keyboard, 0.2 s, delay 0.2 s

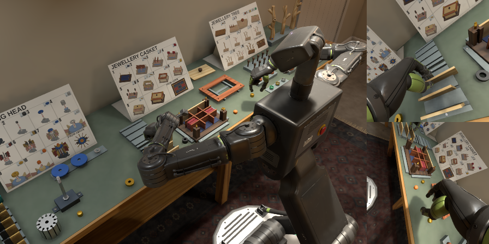R 353 997 1352, -2 100 1, -100 -2 -3, 18, tips 15 24 124, 16 70 126, 6 43 74, -10 40 66, -22 39 59. L -124 1063 1058, 1 100 1, 71 0 -70, 3, tips 15 -36 125, 24 -54 126, 7 -55 126, -10 -41 66, -21 -39 60. Base. Camera 1125, -1 67 75, 100 1 0

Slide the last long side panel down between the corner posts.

R> x1 L> a1 r22 x3 little 0 -1 -1
